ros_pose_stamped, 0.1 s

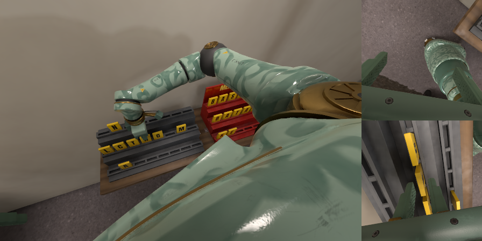R 407 -84 945, -1 0 -100, -94 33 1, 23. L 312 329 1069, 0 0 -100, 0 -100 0, 110. Base. Head -38 56. Camera 93 -43 1459, 44 -34 -83, -61 -79 0
right_pose: {position: {x: 0.4067, y: -0.0841, z: 0.9448}, orientation: {x: 0.580, y: -0.815, z: -0.001, w: 0.005}}
right_gripper: {position: 0.0230}
left_pose: {position: {x: 0.3120, y: 0.3291, z: 1.0692}, orientation: {x: -1.000, y: -0.001, z: -0.002, w: 0.000}}
left_gripper: {position: 0.1100}
base: {forward: 0.0000, left: 0.0000, turn_left: 0.000}
head: {pan: -0.662, tilt: 0.976}

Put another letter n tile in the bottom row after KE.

right_pose: {position: {x: 0.4078, y: -0.0847, z: 0.9164}, orientation: {x: 0.581, y: -0.814, z: 0.000, w: 0.001}}
left_pose: {position: {x: 0.3117, y: 0.3285, z: 1.0695}, orientation: {x: -1.000, y: -0.001, z: -0.002, w: 0.000}}
base: {forward: 0.0002, left: -0.0002, turn_left: 0.000}
